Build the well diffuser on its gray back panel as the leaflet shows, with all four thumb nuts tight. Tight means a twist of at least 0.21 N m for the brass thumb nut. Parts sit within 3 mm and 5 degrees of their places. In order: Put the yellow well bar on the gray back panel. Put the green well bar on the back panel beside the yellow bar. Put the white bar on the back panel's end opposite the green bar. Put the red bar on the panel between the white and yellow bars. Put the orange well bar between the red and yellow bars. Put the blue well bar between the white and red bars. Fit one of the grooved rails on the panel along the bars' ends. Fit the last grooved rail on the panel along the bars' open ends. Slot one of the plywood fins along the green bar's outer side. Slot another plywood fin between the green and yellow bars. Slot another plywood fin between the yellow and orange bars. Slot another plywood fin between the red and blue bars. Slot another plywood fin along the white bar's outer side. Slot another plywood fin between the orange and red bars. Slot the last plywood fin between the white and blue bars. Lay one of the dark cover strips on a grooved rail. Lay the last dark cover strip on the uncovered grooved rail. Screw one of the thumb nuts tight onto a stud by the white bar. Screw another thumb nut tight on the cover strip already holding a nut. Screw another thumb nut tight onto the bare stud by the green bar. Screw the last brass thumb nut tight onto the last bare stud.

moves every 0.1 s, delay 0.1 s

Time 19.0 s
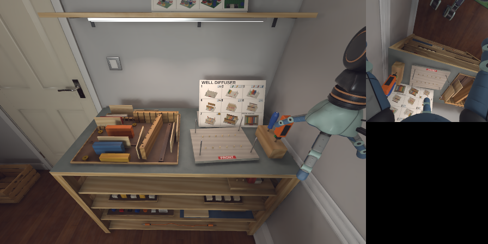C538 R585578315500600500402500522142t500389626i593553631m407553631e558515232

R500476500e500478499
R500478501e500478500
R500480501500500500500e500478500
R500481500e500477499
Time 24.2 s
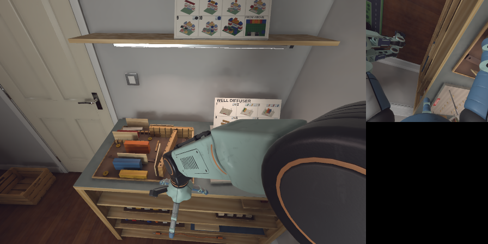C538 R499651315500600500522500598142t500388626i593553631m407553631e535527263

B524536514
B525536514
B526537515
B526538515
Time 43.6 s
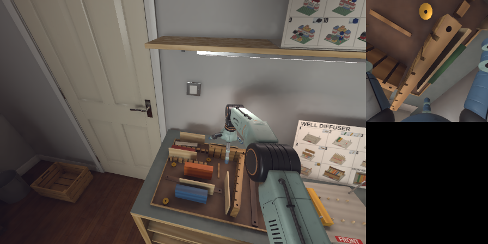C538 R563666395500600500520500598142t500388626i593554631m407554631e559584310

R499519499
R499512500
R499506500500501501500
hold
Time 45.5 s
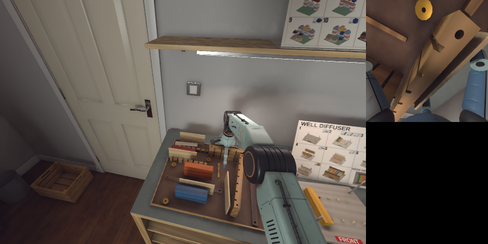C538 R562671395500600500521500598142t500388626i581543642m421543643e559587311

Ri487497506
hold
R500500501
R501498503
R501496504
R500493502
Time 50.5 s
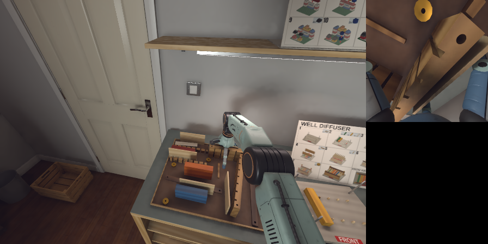C538 R562673395500600500520500598142t500388626i581543642m419543641e559588311

Ri483496507m518495507
Rm517497507
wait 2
R500499502
R501497504
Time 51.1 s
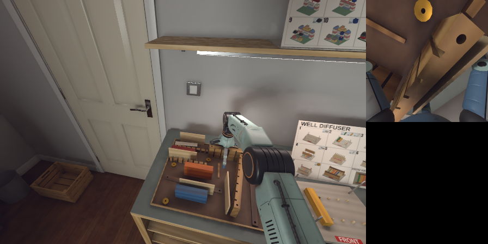C538 R562673395500600500520500598142t500388626i581542642m419543642e559589311

R501495503
R500492501
R500488500
R500487500
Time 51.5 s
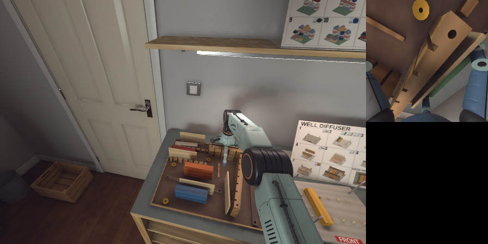C538 R562669396500600500520500598142t500388626i581542642m419543642e559589311

R500492500
hold
hold
R500491499
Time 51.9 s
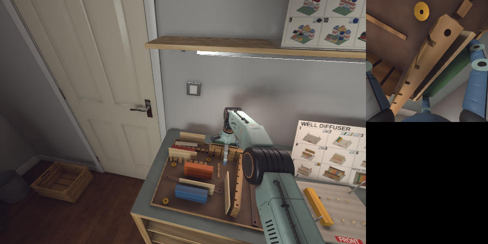C538 R562667396500600500520500598142t500388626i581542642m419543642e559588311

R500481498
R500472497
R501466495500501500500
R503458491500503500500
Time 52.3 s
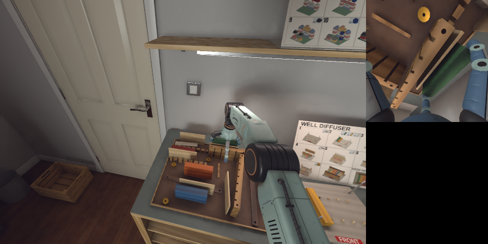C538 R562656395500600500521500598142t500388626i581542642m419543642e559580309

R507454487500505500500
R513454481500508500500
R518457475499512500500
R524465470499516500500
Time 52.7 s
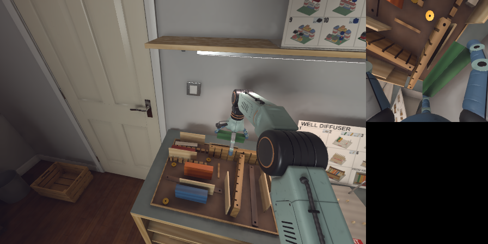C538 R568634385500600500536500593142t500388626i581542642m419543642e561562301

R528474467499519500500
R533482463499522500500
R535489462500523500500
R535495462500524500500
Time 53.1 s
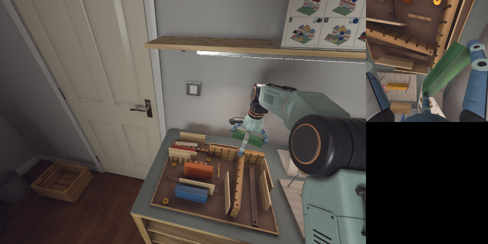C538 R583627369500600500565500576142t500388626i581542642m419543642e567544287

R535498462499524500500
R536499462499524499500
R536499462499524499500
R536500462500524500500
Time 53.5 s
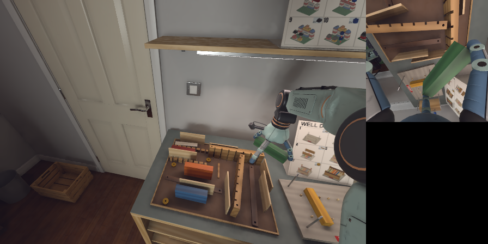C538 R599627352500600500589500546142t500388626i581542642m419542642e572535276

R536501462500524500500
R536504462499524499500
R535509462499524499500
R532516466500522500500
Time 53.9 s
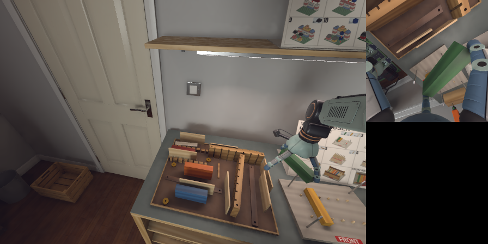C538 R613630337500600500599500515142t500388626i581542642m419543642e577530267

R529522470500519500500
R523528476499515499500
R517532482499511499500
R511534488500508500500
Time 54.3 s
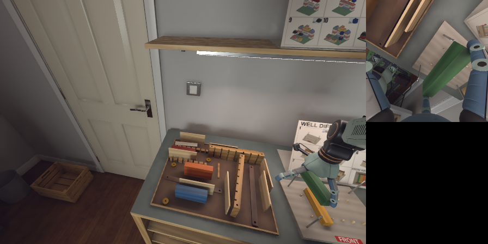C538 R624641326500600500600500491142t500388626i581542642m419543642e583531266

R507535492500505500500
R504533495500503499500
R502528498
R501521499
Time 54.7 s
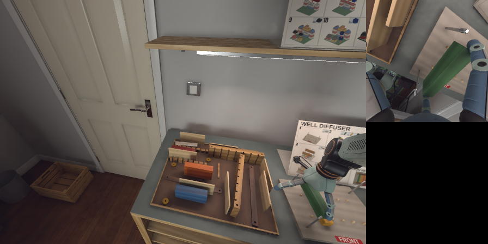C538 R626656324500600499599500485142t500388626i581542642m419542642e587536271

R500512500
R499505500
hold
R500500500
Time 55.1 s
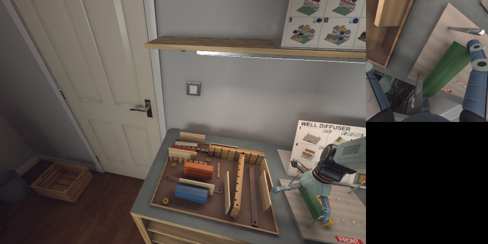C538 R626660324500600500599500486142t500388626i581542642m419543642e588538272

hold
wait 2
R502505501500500499500
R505510501499500499500
R505513501499500499500
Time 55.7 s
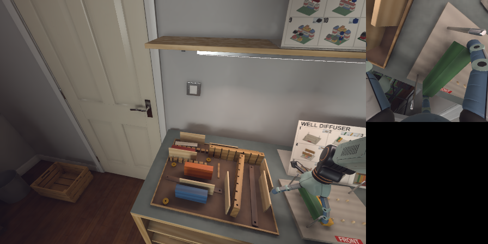C538 R627662324501600499599499486142t500388626i581542642m419542642e589539274

R504512501500500498500
R502510500
R500507500
R500506500
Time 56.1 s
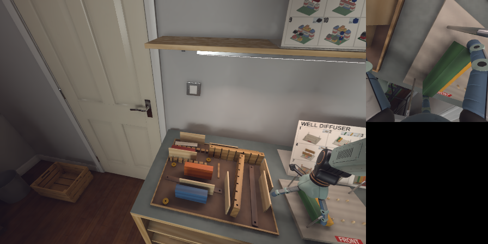C538 R628666324502600499599498486142t500388626i581542642m419542642e591542275

R500506500
R500506500
R500506500
hold
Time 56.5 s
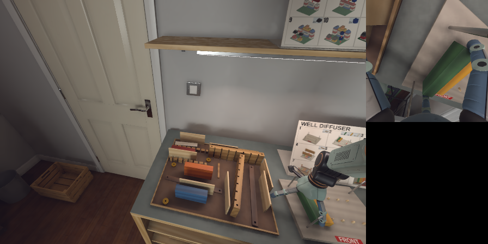C538 R628669324502600499599497486142t500388626i581542642m419542642e591543277

R500501500
hold
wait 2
Ri511507492m489507492
Ri516510488m484510488
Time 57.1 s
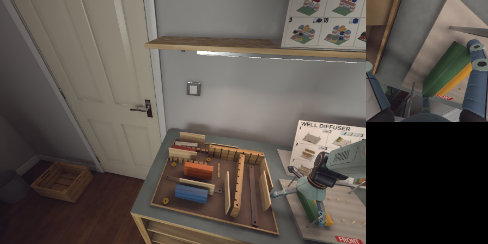C538 R628669324503600499599497486142t500388626i584544640m416545640e591543277

Ri516510487m484509487
Ri511508489m490507490
R500500500i503504495m497504496
Ri499502500m501502500
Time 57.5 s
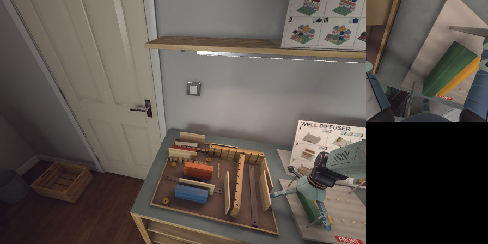C538 R628669324502600499599497486142t500388626i597554628m403553628e591543277

Ri497501502m503501502
hold
hold
R500495500
R500489500
